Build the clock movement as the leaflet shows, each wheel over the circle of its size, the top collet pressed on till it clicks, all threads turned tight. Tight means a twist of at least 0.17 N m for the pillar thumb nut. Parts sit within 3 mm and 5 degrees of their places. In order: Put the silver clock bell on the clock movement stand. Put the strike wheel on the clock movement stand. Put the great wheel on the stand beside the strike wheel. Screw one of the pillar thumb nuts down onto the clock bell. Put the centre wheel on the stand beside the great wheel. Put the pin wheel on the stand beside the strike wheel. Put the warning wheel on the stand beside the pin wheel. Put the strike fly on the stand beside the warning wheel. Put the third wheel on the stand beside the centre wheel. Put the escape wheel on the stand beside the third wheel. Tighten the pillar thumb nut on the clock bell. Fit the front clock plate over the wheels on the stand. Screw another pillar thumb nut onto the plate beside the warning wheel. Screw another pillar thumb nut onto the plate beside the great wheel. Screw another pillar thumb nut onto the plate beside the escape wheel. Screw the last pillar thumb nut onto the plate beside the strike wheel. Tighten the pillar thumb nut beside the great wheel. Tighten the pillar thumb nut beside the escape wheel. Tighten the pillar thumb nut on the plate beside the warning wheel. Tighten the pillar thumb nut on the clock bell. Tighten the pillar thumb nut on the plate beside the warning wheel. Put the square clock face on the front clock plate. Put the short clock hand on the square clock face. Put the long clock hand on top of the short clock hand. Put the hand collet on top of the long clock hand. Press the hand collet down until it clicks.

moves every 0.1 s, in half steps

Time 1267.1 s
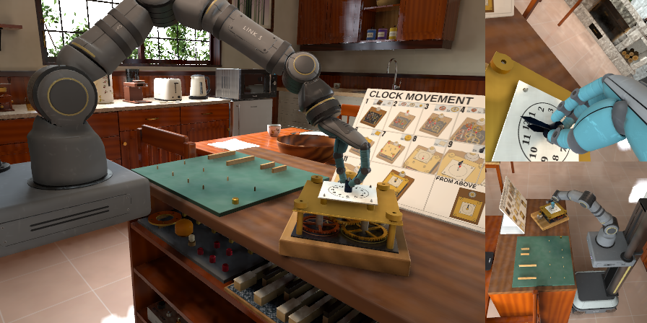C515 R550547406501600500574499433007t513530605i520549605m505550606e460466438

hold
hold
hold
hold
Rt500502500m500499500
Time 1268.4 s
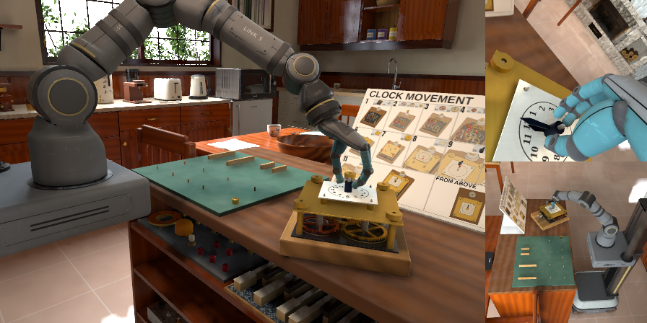C515 R550548406501600500574499433021t512523604i520556605m505557605e460467438

hold
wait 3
R500478500t500497500i500503500m500503500
R498456502500498500500
R486428510500484500500
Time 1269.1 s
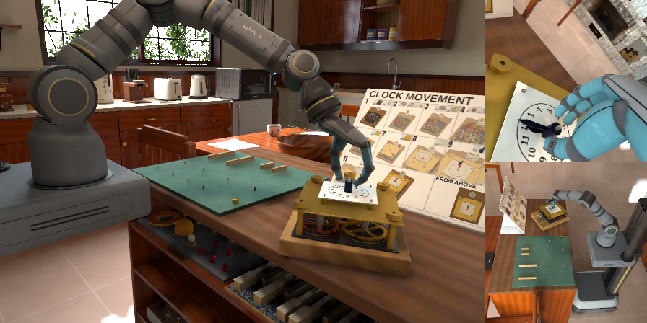C515 R550546406501600500574499433026t512521604i520559605m505559605e459466438

R469416522500466500500
R448436537500444500500
R431468549500426502500
R421500558500416502500
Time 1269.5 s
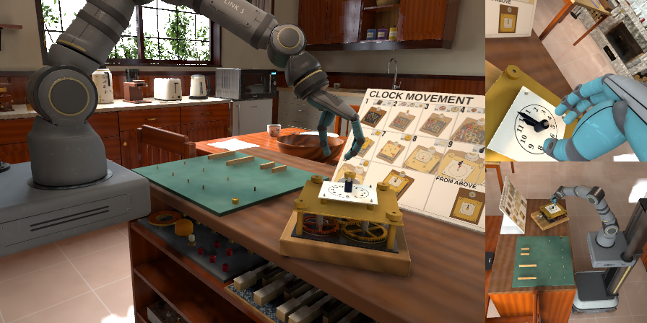C515 R544535411501600500588499453028t512520604i520560605m505560605e448456431

R417514561500410502500
R415516563502408500500
R415516563500408500500
R415514563500408500500
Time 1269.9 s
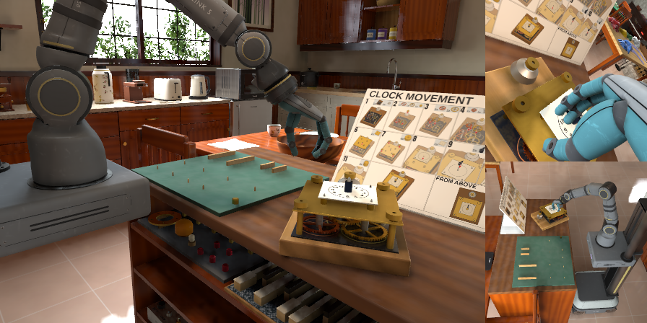C515 R530538421500600501600500500028t512520604i520560605m505560605e438449419

R417514563500408500500
R419516564500406500500
R419516564502406500500
R418518566502406500500
